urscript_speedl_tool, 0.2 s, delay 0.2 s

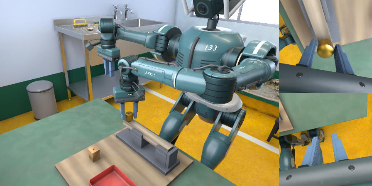R -131 347 870, 0 100 0, -68 0 73, 25. L -31 442 661, 0 100 -1, -97 0 -24, 36. Base. Camera 563, 1 46 89, 100 -2 0

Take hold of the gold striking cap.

speedl(in_tool([0.000, 0.000, 0.000, 0.00, 0.00, 0.00]), a=5) # right
rq_move(196) # right
speedl(in_tool([0.000, 0.000, 0.000, 0.00, 0.00, -0.02]), a=5) # left
rq_move(171) # left
set_base([0.000, 0.000, 0.00])
